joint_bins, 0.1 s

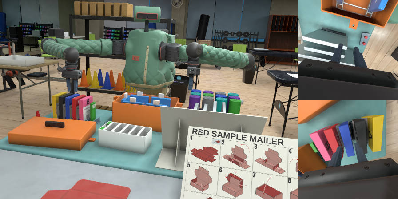R joints 93 43 -92 101 92 -89 57, 795 -178 193, 0 0 -100, 2 -100 0, 36. L joints 80 80 -70 119 93 -99 -44, 611 495 255, 0 0 -100, -99 -13 0, 32. Torso joints 578. Camera 2077 764 586, -91 -32 -27, -34 94 5

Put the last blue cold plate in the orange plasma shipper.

128 128 128 128 128 128 128 84 126 130 129 120 126 129 118 73 128
